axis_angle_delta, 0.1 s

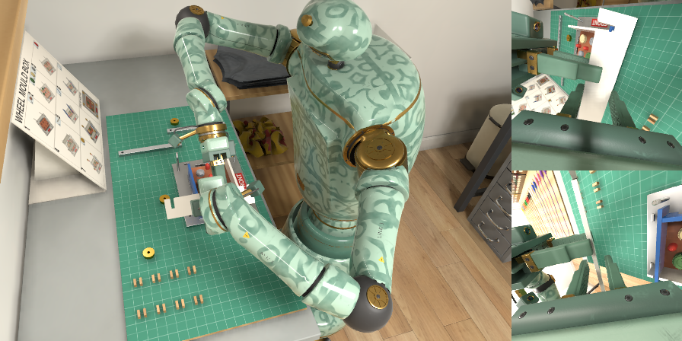R 438 148 152, 0 71 -71, 0 -71 -71, 28. L 475 165 149, 0 -70 -71, 0 71 -70, 43. Base. Camera 598 775 867, -25 -67 -70, -95 29 6

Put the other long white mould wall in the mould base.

right position: -0.1 0.0 0.0; gripper: 0.0
left position: 0.0 0.0 0.0; gripper: 3.3
base: 0.0 0.0 0.0
